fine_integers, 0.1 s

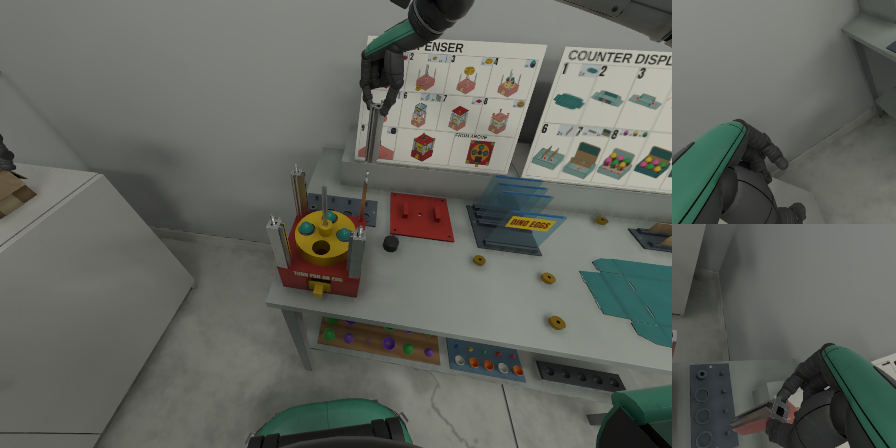R 596 -138 1102, -1 0 -100, 82 58 -1, 10, tips 15 28 124, 15 63 125, 6 45 63, -10 43 56, -22 42 51. L 454 439 1087, 0 0 -100, -97 25 0, 24, tips 15 -20 124, 15 -74 125, 6 -44 74, -10 -40 66, -22 -39 60. Base. Head -6 41. Camera 137 -9 1294, 66 -8 -75, -11 -99 1
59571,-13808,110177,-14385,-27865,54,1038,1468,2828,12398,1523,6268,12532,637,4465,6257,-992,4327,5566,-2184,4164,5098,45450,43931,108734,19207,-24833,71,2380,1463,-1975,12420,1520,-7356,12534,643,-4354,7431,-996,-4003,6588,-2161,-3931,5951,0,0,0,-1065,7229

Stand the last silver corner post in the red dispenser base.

55975,-12717,112634,-10130,-29591,114,0,1800,5408,11457,2027,3549,11400,635,4468,6250,-1008,4270,5583,-2145,4163,5099,45432,43955,108728,19207,-24834,71,2392,1477,-1929,12423,1516,-7340,12531,628,-4372,7367,-998,-4012,6526,-2142,-3941,5953,-5,-1,0,-1043,7223
